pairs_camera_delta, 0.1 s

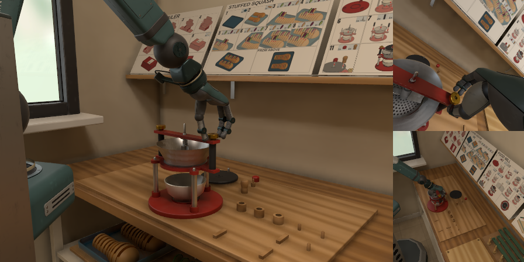R 42 8 834, 4 97 23, 85 -15 50, 33, tips 15 23 124, 24 71 125, 7 71 125. Base. Camera 382, 0 -98 -18

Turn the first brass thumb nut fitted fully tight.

position x=-1 y=-1 z=+1 rotation rx=-3.8 ry=-5.4 rz=-3.7 grip=-1 thumb thumb_x=+0 thumb_y=+0 thumb_z=+0 index index_x=+0 index_y=+0 index_z=+0 middle middle_x=+0 middle_y=+0 middle_z=+0 | base forward=+0 left=+0 turn_left=+0.0
